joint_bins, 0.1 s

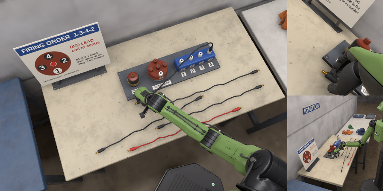R joints 18 12 85 -69 23, 581 -275 23, -1 3 -100, 92 -39 -3, 23, tips 15 28 125, 23 66 126, 6 66 125, -10 40 66. Torso joints 849. Base. Camera 368 34 1242, 17 -27 -95, -85 -53 0

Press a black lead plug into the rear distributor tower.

128 128 126 130 128 63 128 128 128 128 128 128 128 128 128 128 128 128 128 128 128 128
